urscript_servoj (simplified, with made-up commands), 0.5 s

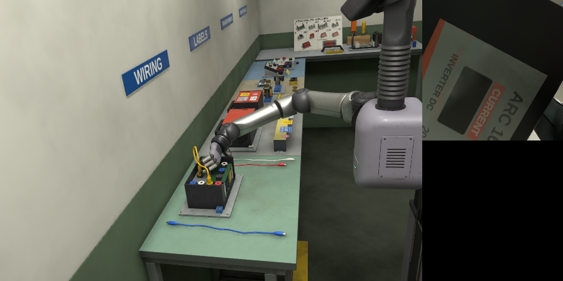R joints 83 51 82 79 -7 -42 -166, 606 -76 948, 76 51 -39, -51 85 12, 0, tips 10 31 89, 15 48 92, 6 38 53, -8 36 47. Torso joints 745. Base. Camera 236 927 1523, 27 -87 -40, -96 -24 -12
servoj([1.4463, 0.8842, 1.4288, 1.3724, -0.1278, -0.7320, -2.8890])
rq_move(255)
set_thumb([0.010, 0.031, 0.089])
set_index([0.015, 0.048, 0.092])
set_middle([0.006, 0.038, 0.053])
set_ring([-0.008, 0.036, 0.047])
set_torso([0.745])
set_base([0.000, 0.000, 0.0000])

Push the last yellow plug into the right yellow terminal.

servoj([1.4381, 0.8806, 1.4244, 1.3635, -0.1300, -0.7311, -2.8933])
set_thumb([0.017, 0.049, 0.078])
set_index([0.020, 0.027, 0.076])
set_base([0.000, 0.000, -0.0001])
